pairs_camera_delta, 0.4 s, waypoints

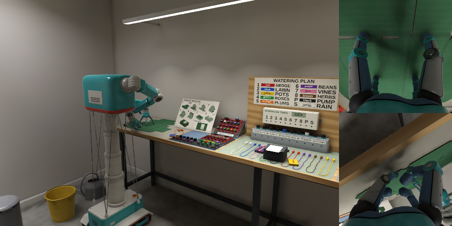R -305 148 2285, 24 71 66, 30 -70 65, 6, tips 0 0 123, 20 0 91, 0 19 91, -20 0 91. L -237 112 2500, 3 98 19, -9 -19 98, 126, tips 0 74 123, 75 0 123, 0 -73 123, -73 0 123. Base. Camera 1454, -2 -98 -20

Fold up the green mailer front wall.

R: position x=+15 y=+1 z=+19 rotation rx=-0.5 ry=-0.1 rz=+0.3 grip=+1 thumb thumb_x=+0 thumb_y=-1 thumb_z=+0 index index_x=+0 index_y=+0 index_z=+0 middle middle_x=+0 middle_y=+0 middle_z=+0 ring ring_x=+0 ring_y=+0 ring_z=+0 | L: position x=-2 y=+14 z=+2 rotation rx=-0.5 ry=+0.1 rz=+0.1 grip=-7 thumb thumb_x=+0 thumb_y=-8 thumb_z=+3 index index_x=-10 index_y=+0 index_z=+3 middle middle_x=+0 middle_y=+1 middle_z=+0 ring ring_x=+1 ring_y=+0 ring_z=+1
